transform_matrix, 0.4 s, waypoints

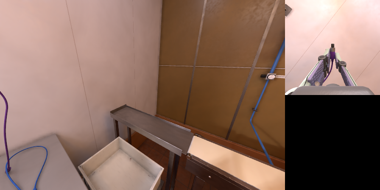R 590 268 1552, 73 64 23, 40 -68 62, 13. Base. Head -22 19. Camera 242 -35 1353, 87 -36 -33, -38 -92 0
matrix: -0.554 0.399 0.731 0.590 0.358 -0.678 0.641 0.268 0.752 0.617 0.233 1.552; gripper: 0.013
base: 0.000 0.000 0.000
head: -0.391 0.338

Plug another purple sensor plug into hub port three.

matrix: -0.585 0.373 0.720 0.586 0.276 -0.743 0.610 0.267 0.762 0.555 0.332 1.575; gripper: 0.000
